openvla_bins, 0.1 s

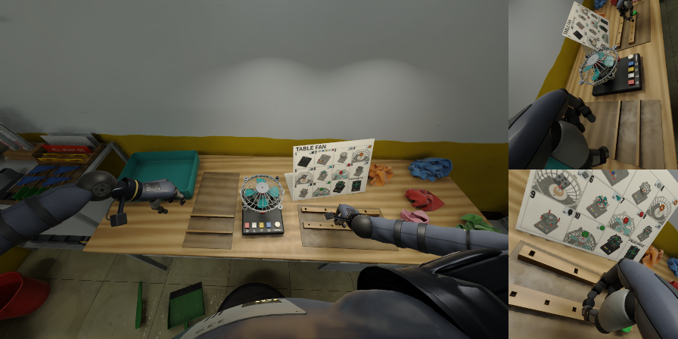R 370 227 761, 0 64 77, 30 -74 61, 3, tips 15 34 124, 16 59 125, 7 45 63, -10 43 56, -22 42 51. L -279 128 585, 0 64 77, -84 42 -35, 26, tips 15 -19 125, 15 -75 125, 6 -43 74, -10 -40 66, -22 -39 59. Camera 823, 0 -64 -77

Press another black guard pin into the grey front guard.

113 117 125 128 128 128 0 128 128 128 128 128 128 128 128 128 128 128 128 128 128 128 128 128 128 128 128 128 68 128 128 128 128 128 128 128 128 128 128 128 128 128 128 128
